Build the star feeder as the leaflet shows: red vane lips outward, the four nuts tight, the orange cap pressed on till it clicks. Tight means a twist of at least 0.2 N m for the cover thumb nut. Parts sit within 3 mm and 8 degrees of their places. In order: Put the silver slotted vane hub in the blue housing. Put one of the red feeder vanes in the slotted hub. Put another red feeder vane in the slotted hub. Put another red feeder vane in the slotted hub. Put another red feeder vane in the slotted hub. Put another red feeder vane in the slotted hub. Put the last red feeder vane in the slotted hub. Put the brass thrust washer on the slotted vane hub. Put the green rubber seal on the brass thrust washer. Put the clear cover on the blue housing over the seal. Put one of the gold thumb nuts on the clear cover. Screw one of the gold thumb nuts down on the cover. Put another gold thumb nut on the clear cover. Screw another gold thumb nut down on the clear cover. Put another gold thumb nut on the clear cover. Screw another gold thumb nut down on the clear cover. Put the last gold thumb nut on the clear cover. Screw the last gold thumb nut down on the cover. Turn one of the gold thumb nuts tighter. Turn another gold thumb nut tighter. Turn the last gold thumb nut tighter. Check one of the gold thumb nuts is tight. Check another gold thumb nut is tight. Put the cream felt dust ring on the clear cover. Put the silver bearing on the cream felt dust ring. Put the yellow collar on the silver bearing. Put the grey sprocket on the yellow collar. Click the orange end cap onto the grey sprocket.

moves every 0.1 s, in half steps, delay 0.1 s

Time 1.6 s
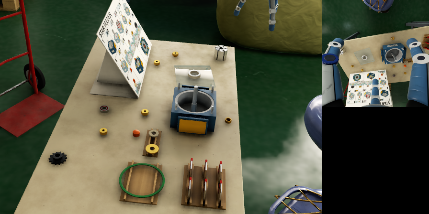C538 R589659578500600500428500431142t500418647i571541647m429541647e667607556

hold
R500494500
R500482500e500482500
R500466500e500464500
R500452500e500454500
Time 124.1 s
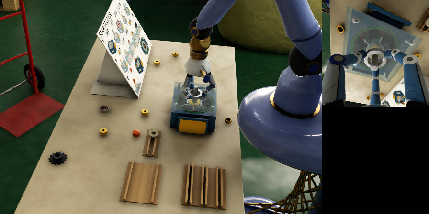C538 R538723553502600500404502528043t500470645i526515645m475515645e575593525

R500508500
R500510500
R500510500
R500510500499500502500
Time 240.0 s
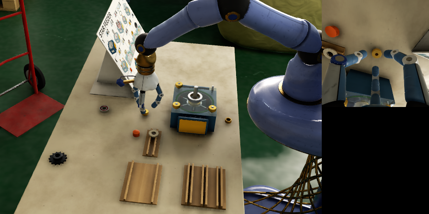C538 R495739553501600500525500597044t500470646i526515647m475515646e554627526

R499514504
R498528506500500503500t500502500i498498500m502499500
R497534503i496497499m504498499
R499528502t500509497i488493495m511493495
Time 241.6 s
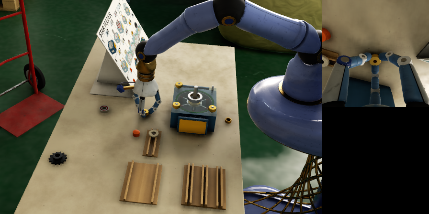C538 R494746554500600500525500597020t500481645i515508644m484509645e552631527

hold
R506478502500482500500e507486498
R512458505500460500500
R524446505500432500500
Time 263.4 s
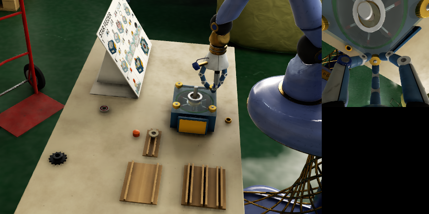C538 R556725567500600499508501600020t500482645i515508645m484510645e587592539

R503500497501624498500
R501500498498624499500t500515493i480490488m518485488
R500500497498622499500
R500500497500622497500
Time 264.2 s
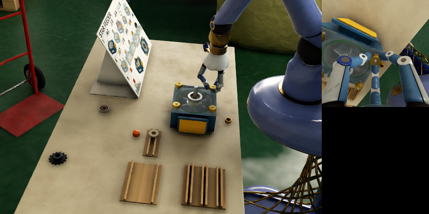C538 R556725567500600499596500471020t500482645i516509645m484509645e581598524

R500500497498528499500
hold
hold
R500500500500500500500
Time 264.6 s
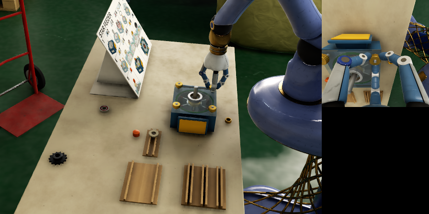C538 R556725567500600499580499441020t500481645i516508645m485509645e580600521

hold
hold
hold
R500500500500500500500
hold
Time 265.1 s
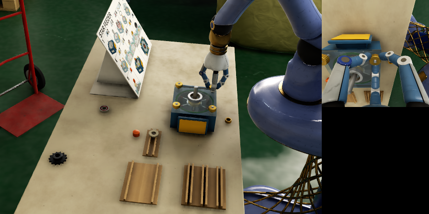C538 R556725567500600499580500440020t500481645i516508645m485509645e580600521

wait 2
Ri481491489m517487489
R498500499500496500500t500507497i490495496m508493496
R498500499500484500500t500499500i500499500m501500500
R500500497500446500500i501500500m499500500
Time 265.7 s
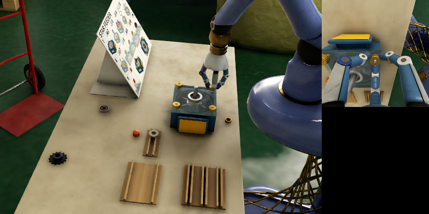C538 R556725567500600500580500441020t500481645i516509645m484509645e580600521

R501500498500406500500t500499500i501500500m499501500
R500500500500382500500t500499500i501501500m498501500
R500500500500378500500t500497500i502501500m497502500
R500500500499376502500t500494500i506503500m494503500
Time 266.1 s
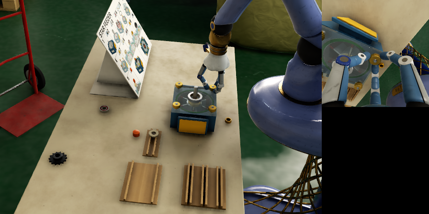C538 R556725567501600500600499494025t500478646i518510646m483510646e582597526

R500500500499378502500i507504500m495504500
R500498500500378503500m496503501
R500498500500378503500t500498501i502502501m497502501
R502498501499378502500
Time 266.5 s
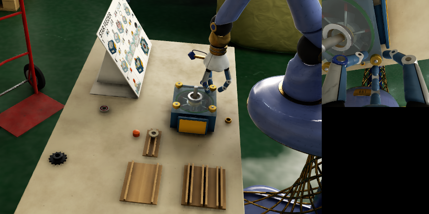C538 R556725567500600500566500575038t500473646i524514646m477513646e585593535

R502500501500378500500
R500500500500378500500
R500500500500378500500
R499498502499376502500
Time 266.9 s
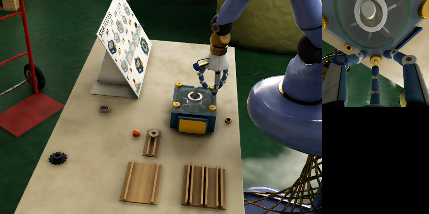C538 R556725566500600500484500599041t500471647i525515647m476514646e588592542

R500498500499378502500
R500500500500378500500
R500500500500378500500
R500500500500378500500
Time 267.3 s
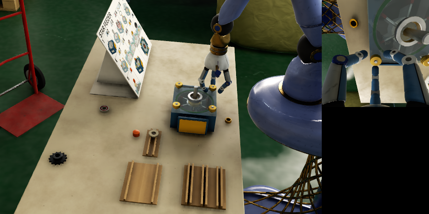C538 R556725566500600500412500548041t500471647i525515647m475514646e590591548

R502498501500378500500
R500498500500376500500
R500500500500378500500
R500500500500378500500
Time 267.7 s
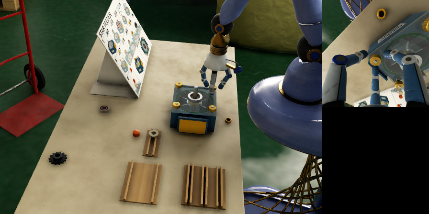C538 R556725566500600500407500462041t500471647i525515647m475514646e592591553

R500500500500378500500
R500500500500378500500
R500500500500378500500
R500500500500378500500
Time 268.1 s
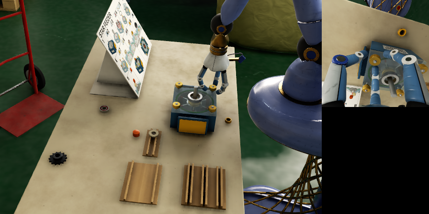C538 R556725566500600500472500404041t500471647i525515647m475514646e594591559

R502500501500376500500
R502500501498376499500
R500498500500378500500t500504500i497498500m502499500
R500498500499378502500t500505498i495497498m504498498e510504525
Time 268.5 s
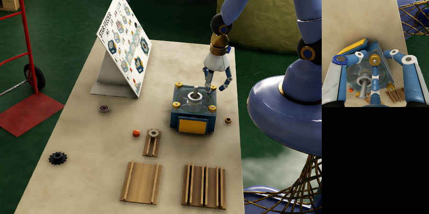C538 R556725566501600500557499418041t500471647i525515647m475514646e596592565

R500500500500386500500t500513495i484491493m515491494
R500500500500430500500t500504500i497498500m503498500
R500500500t500504502i496497502m504498502
Rt500504499i494495498m506497498
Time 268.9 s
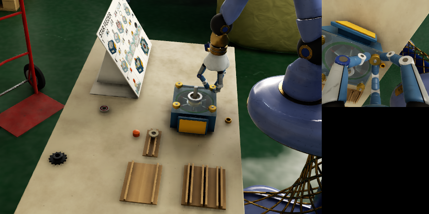C538 R556725566500600500598500480025t500479646i517511645m482510645e598593570

Rt500517490i478487485m522487486
Rt500524484i470483476m529483477
R500500500i472484478m527484479
R500498500500508500500t500524486i473483479
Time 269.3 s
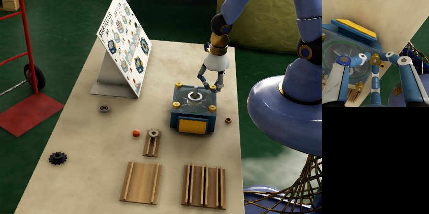C538 R556726566500600500598500480020t500480645i515510644m485509644e598593570

R500498500500546500500i473481478m527484480
R500498500500588500500
R500498500500612500500t500525485i472480476m528483478
R500498500500616500500t500526484i470479474m530482476
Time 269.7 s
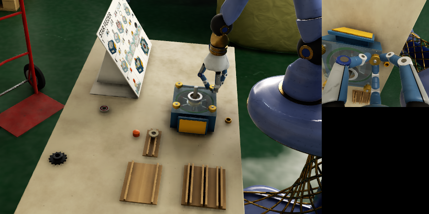C538 R556726566500600500587499450020t500481644i514510644m485509644e597592567

R500498500500614500500
R502498501500614500500
R502498501500614500500
R502498501498614499500
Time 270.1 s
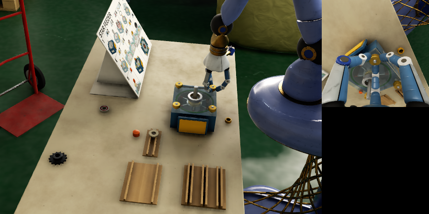C538 R556726566500600500520500402019t500481644i514510644m485509644e595591562

R502498501498616499500i471478474m529482476
R503498500501616498500
R503498500501616498500
R503498500500614500500
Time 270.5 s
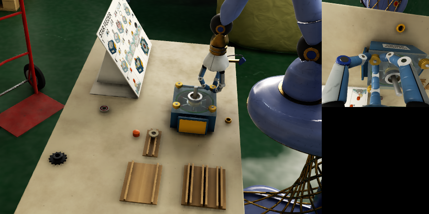C538 R556726566500600500433500426019t500481644i514510644m485509644e592591555

R503498500498614499500
R503498500498614499500
R504498498500614500500i471477473
R504498498501614498500
